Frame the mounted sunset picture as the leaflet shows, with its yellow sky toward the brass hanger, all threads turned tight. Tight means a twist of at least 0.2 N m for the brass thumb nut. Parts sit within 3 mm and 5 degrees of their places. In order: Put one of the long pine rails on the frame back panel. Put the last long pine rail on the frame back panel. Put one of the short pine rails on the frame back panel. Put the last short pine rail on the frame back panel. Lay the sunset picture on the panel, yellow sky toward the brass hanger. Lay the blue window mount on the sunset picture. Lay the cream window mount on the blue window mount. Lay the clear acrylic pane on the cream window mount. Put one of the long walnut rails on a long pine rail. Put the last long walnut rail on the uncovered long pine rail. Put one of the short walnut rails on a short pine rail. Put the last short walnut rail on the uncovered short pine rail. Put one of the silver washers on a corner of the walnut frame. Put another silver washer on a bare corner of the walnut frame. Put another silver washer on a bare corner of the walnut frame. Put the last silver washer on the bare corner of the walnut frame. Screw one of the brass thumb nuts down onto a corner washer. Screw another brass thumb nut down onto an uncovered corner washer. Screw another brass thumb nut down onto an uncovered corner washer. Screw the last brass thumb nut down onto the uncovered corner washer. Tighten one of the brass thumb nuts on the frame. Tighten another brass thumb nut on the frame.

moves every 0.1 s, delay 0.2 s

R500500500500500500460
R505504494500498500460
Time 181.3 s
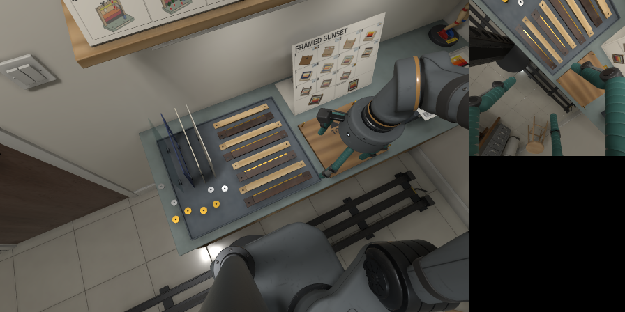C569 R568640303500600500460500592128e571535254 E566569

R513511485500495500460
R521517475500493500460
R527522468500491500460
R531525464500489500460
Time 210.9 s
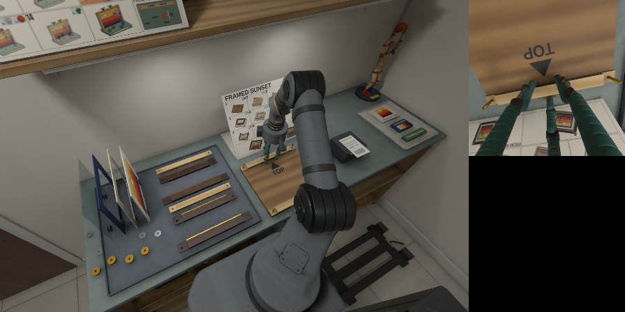C550 R541698413500600501446501416049e544581372 E474550

R501487499
R499474498
R488467492499500500500
R476469483
R465481477
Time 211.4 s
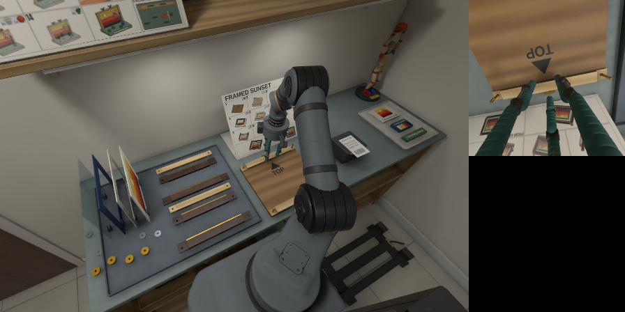C550 R541690412500600501446501416049e544577370 E474550

R459494472
R457500469
R457500469
R457500470e474494486
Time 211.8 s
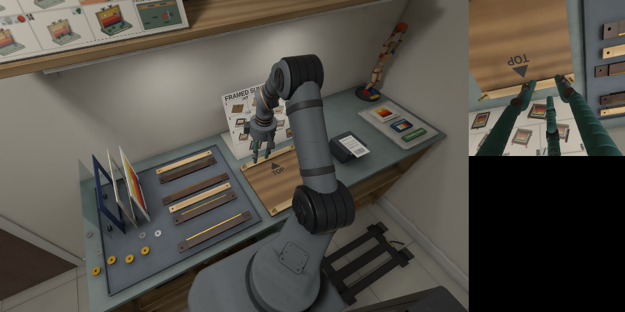C550 R525684401500600501446500416049e536567363 E474550

R457500470e474495485
R457500469499501500500e473494484
R456500469
R457500470
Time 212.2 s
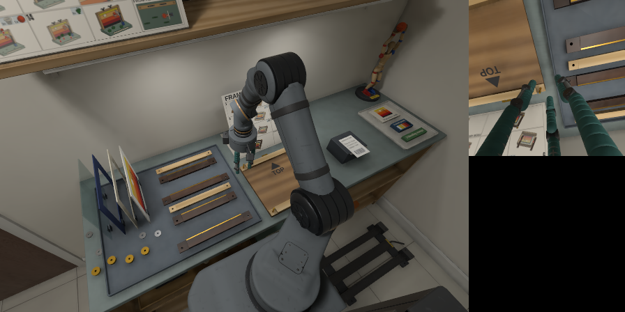C550 R506683388500600501445501416049e523563357 E474550

R457500470500500501500
R457500469
R457501469
R458504470
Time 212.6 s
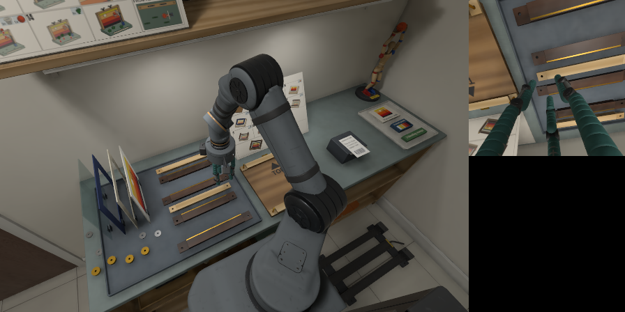C550 R487684375500600501445501417049e510561350 E474550

R461508473
R474515482
R487519491
R496514497
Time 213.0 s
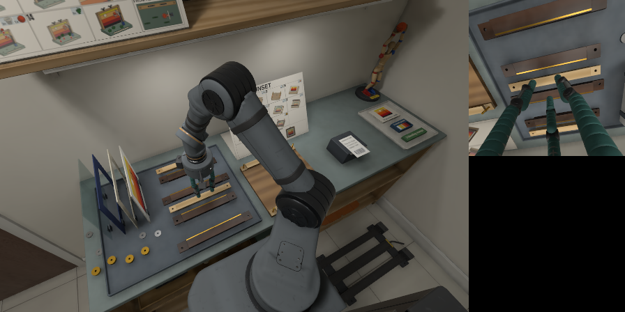C550 R470686363500600501445501417049e497562344 E474550

hold
hold
hold
hold
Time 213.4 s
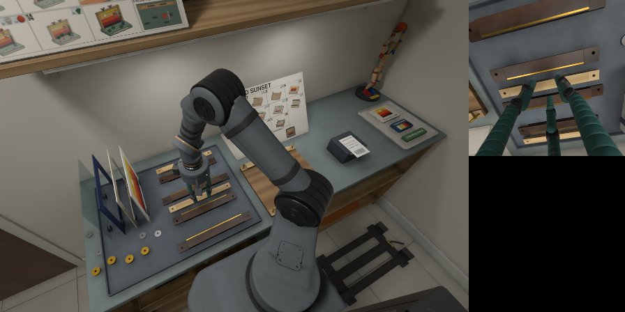C550 R468691362500600500445500417049e492566344 E474550

hold
hold
R500509500
R500518500
R500520500
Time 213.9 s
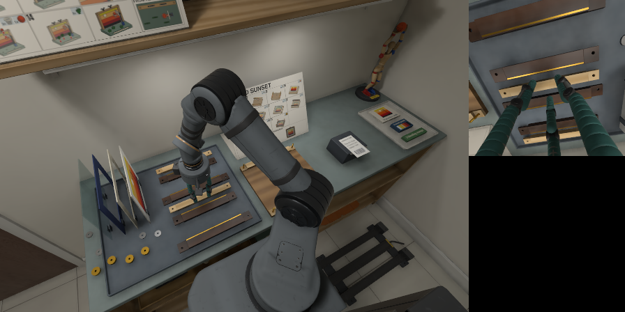C550 R468691362500600501445500417049e492566344 E474550

R500517500
R500509500
R500503500
hold
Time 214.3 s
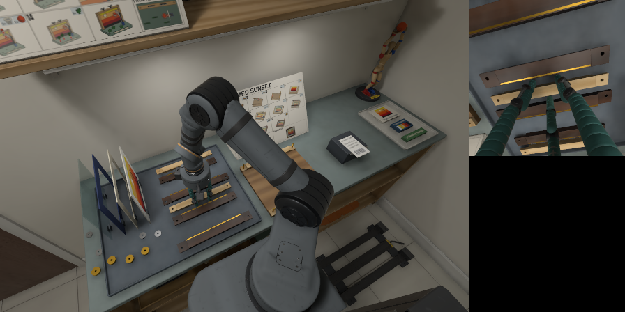C550 R468699362500600500445500417049e489572346 E474550

hold
hold
R500500500500501500479
hold
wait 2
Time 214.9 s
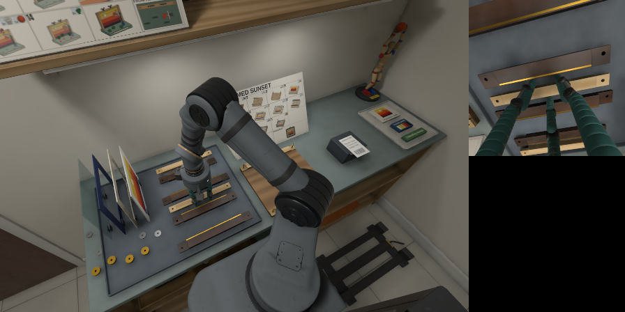C550 R468699362500600500444500417048e489572347 E474550

hold
hold
hold
hold
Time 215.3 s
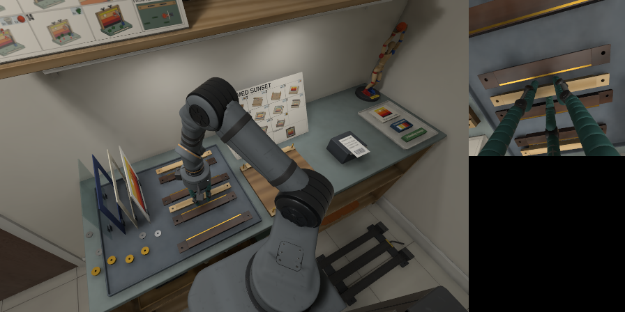C550 R468699362500600500444500417038e489572347 E474550

hold
hold
R501485500
R504471501500501500500
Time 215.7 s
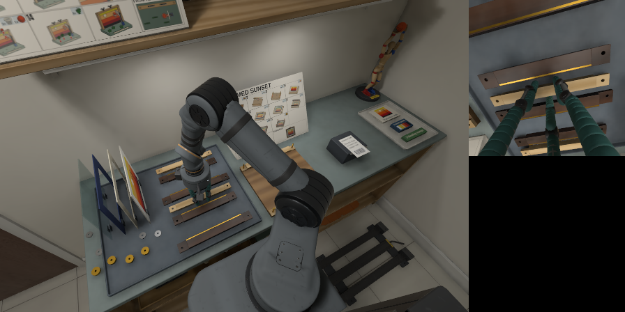C550 R468699362500600500444500417038e489572347 E474550

R517467506500506500500
R532472512499512500500
R544484517499517500500e540487504
R551495519499519499500
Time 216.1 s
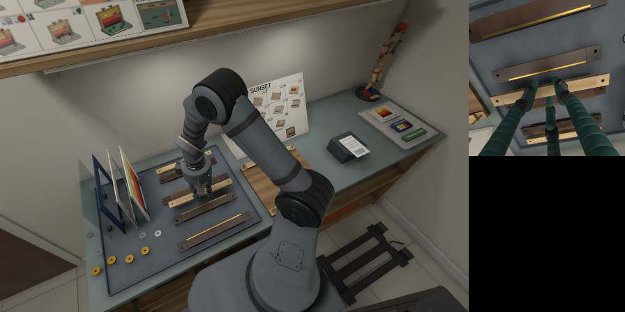C550 R471690363500600501441501419038e495565345 E474550

R553500519500520499500
R552501519500520500500
R552500519500520500500
R553499519500520499500
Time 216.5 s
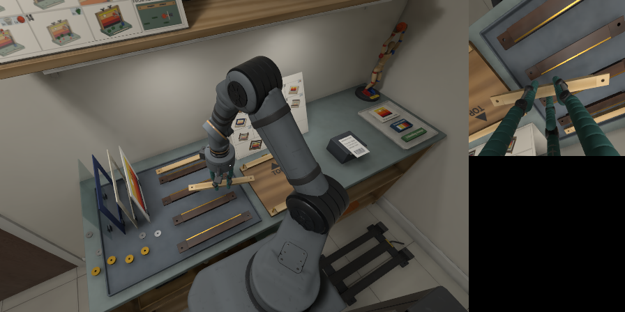C550 R492686370500600500421500439038e511561348 E474550

R553500519500519499500
R552500519500520499500
R552500519501520499500
R552500520501520499500
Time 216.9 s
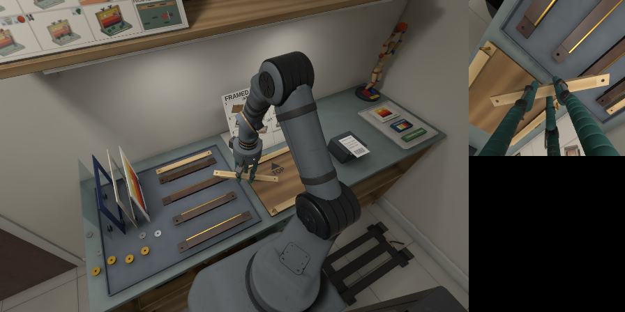C550 R515686378499600499406499465038e528561352 E474550

R552500520501520500500
R553500519500519500500
R553500519500519499500
R552500519500520499500e533510503
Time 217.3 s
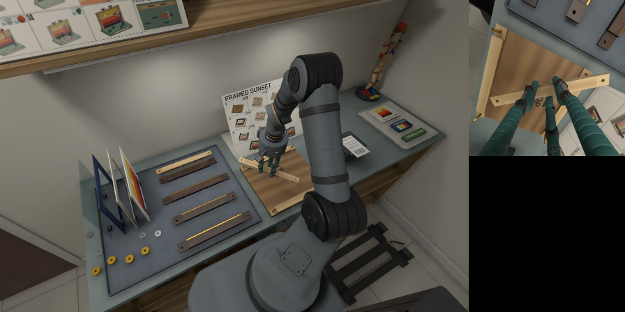C550 R538686387499600500400499495038e544562355 E474550

R552500519501520499500
R553500519501520499500
R552500520501519499500
R549501519500518499500
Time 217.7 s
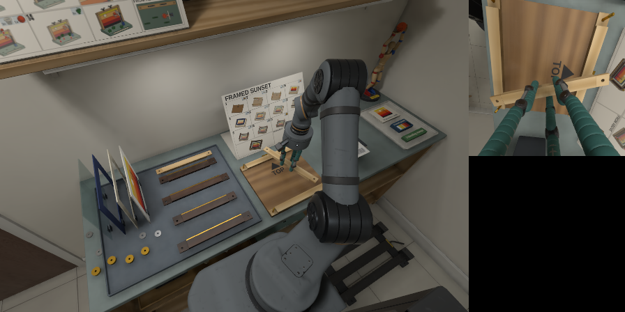C550 R561686394499600499403499525038e559566357 E474550

R540503515500515499500
R528505510501511499500
R514503505501506499500
hold
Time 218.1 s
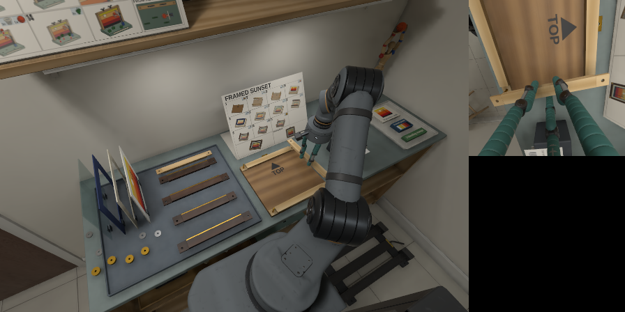C550 R582686402499600499413500550038e570573360 E474550

hold
hold
hold
R500500500
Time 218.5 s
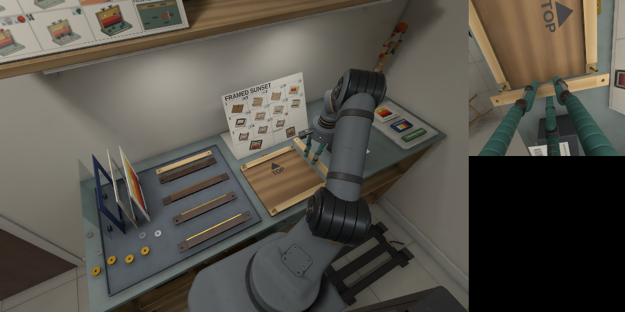C550 R586687403500600500416500555038e572574361 E474550

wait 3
R493505497
R488509494
R491509496
R497506499
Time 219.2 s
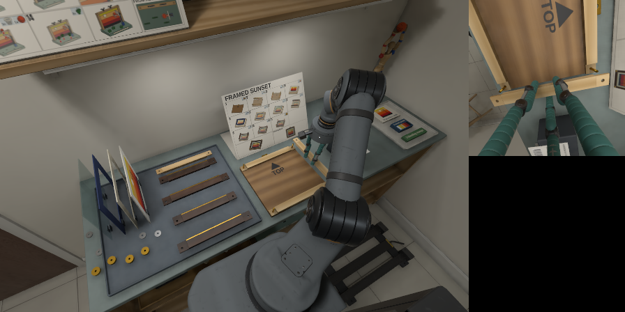C550 R584688403500600500416500555038e572574361 E474550

R500506499
R500506500
R500504500
hold
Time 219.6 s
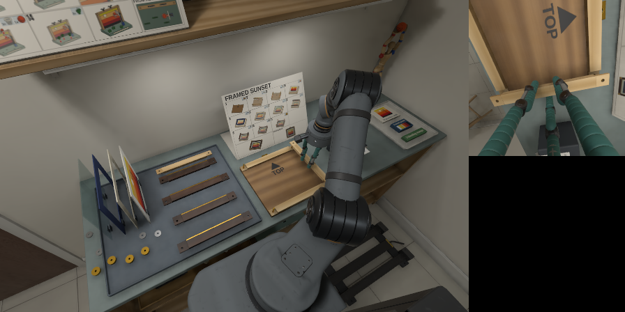C550 R582691402500600500416500555038e571575362 E474550

hold
hold
R500500500500499500500
hold
hold
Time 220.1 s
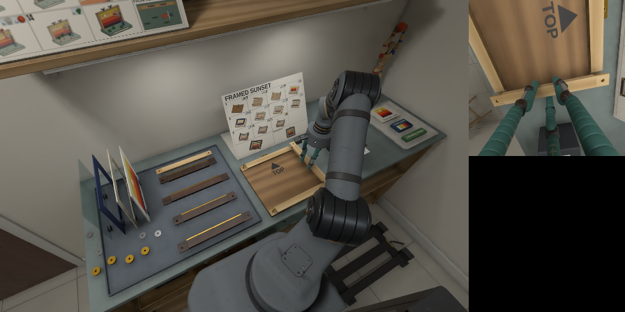C550 R582692402500600500416500555038e571576362 E474550

R501500500
R501501501
R501507501
R501512501
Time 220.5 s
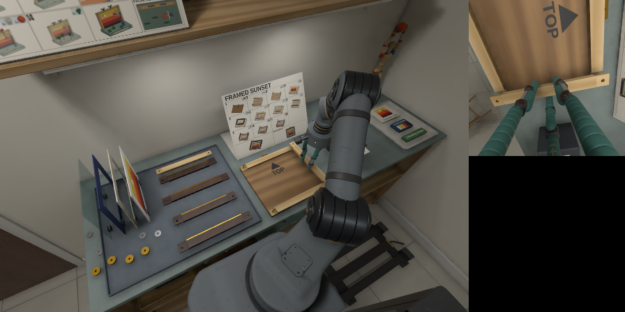C550 R582693402500600500416500554038e571576362 E474550

R501513501
R500510500
R501505500
hold
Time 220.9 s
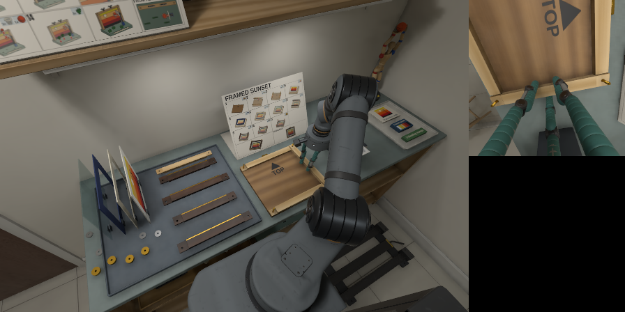C550 R582697402500600500416500554038e572579364 E474550

R501501500
hold
hold
R500501500500500500511
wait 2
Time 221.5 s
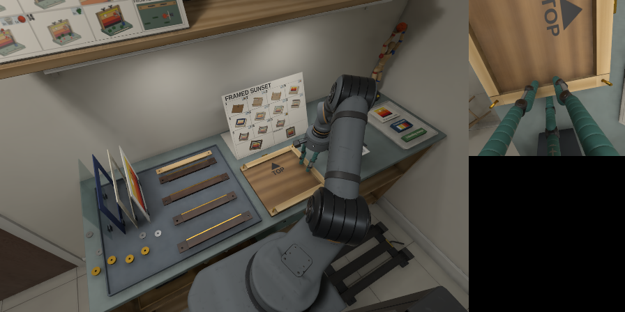C550 R582698402500600500416500554038e572580365 E474550

R500500500
hold
hold
R500487500
R498473500500499500500
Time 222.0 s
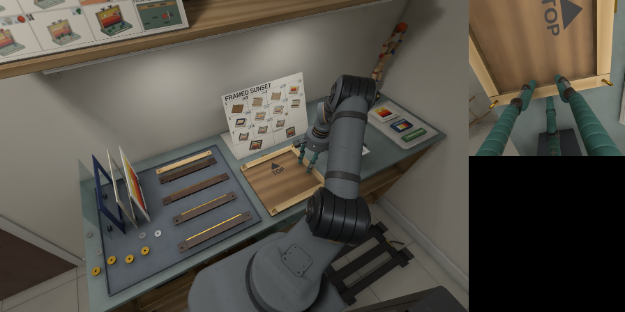C550 R582698402500600500416500554049e572580364 E474550

R485467500500495500500
R470470500500491500500
R457481502500486500500
R450494502499484500500e471494500
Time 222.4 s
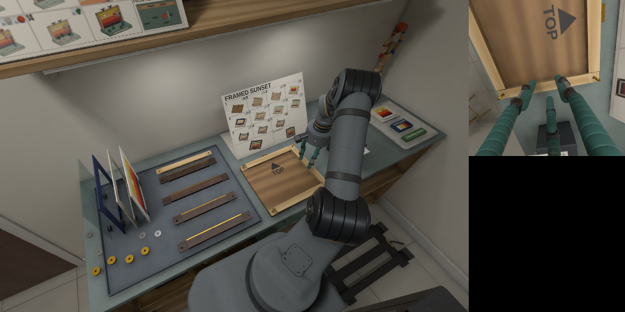C550 R580689402500600500414500552049e569573362 E474550

R447500502499483500500
R447501501499483500500
R446500501500482501500
R446500502500482501500
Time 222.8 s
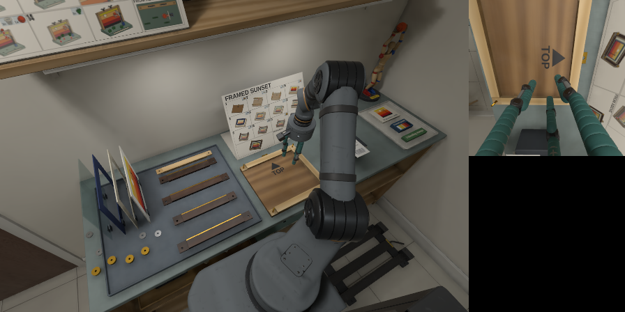C550 R560684403500600500405500531049e556568361 E474550

R447500502500483500500
R447500502500483500500
R446500502500483500500
R447500501500483501500
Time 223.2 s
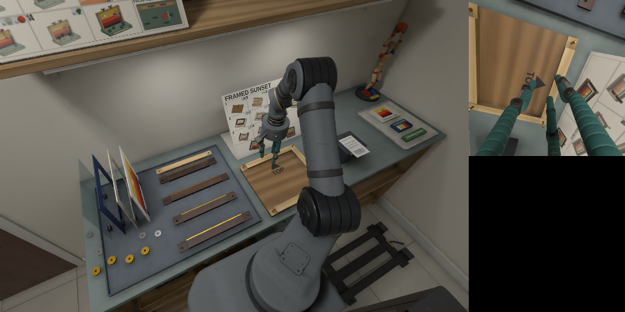C550 R536684404500600500400500504049e541568363 E474550

R447500501500483501500
R447500501500483500500
R447500502500483500500
R447500502500483500500
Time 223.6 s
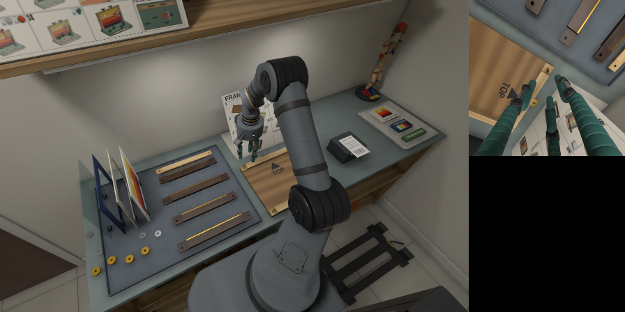C550 R513684405500600500402500478049e526569364 E474550

R447500502500483501500
R447500501500483501500
R447500501500483500500e467513499
R447500502500483500500
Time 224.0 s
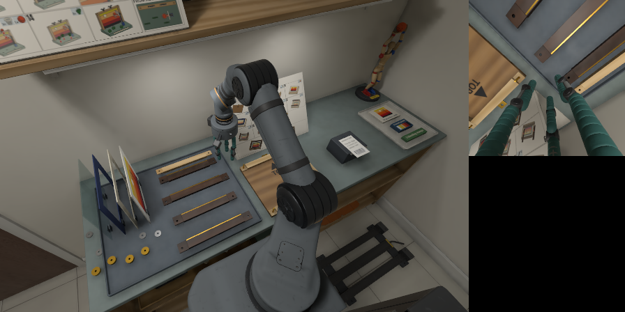C550 R489684406500600500412500453049e510572366 E474550

R447500502500482501500
R447501502501483501500
R448504502501483500500
R453508501501485500500
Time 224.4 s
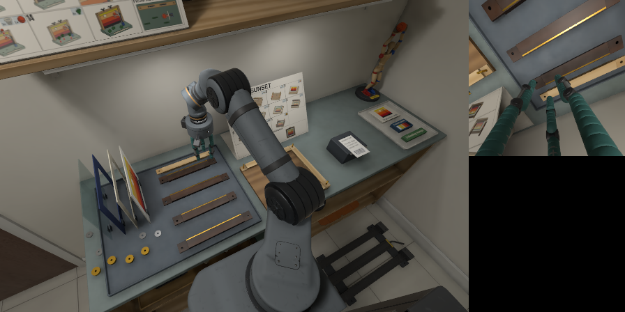C550 R466684407500600499427499432049e495578366 E474550

R468515501501490500500
R484519501501495501500
R495513501
R500504501
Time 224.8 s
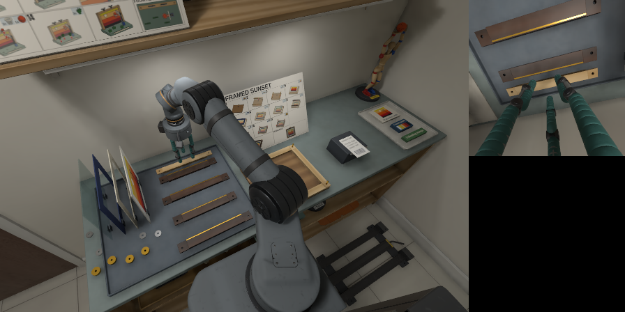C550 R447688407501600500443500418049e480587367 E474550

hold
R500500500500500500500
hold
hold
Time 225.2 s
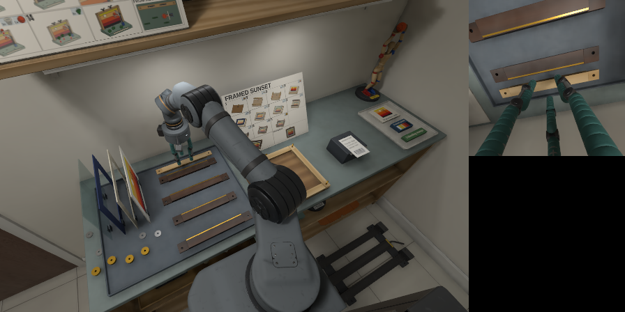C550 R445691407500600500445500417049e479589367 E474550

hold
R500509500
R499519500
R499521500
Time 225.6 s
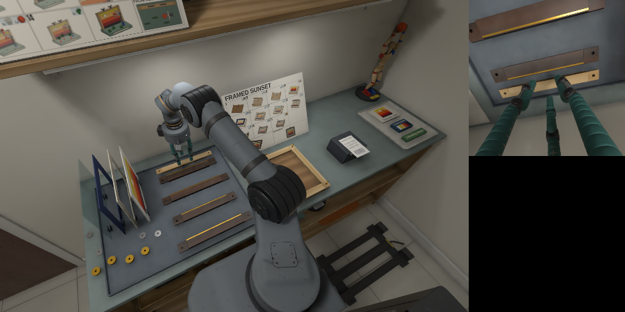C550 R445691407500600500445500417049e479590367 E474550

R500517500
R500509500
hold
R500500500
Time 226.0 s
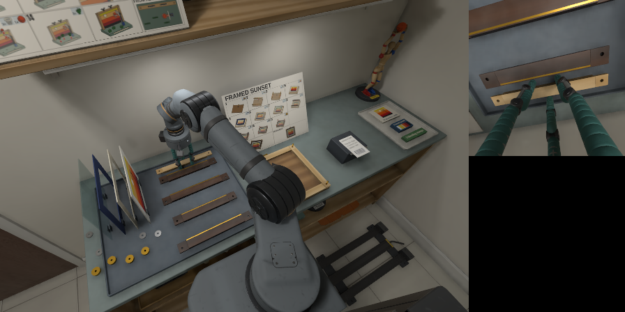C550 R445700407500600500445500417049e477595368 E474550

hold
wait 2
R500500500500500500479
hold
hold
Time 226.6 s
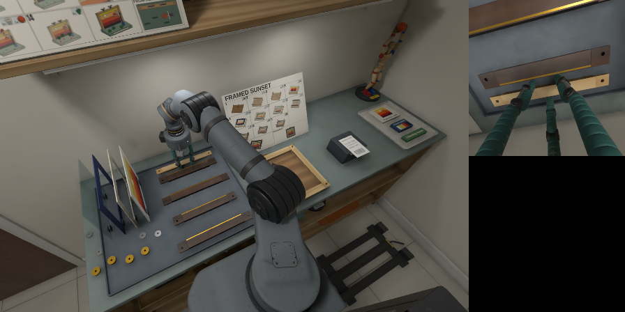C550 R445700407500600500445500417049e477595368 E474550

hold
hold
hold
hold
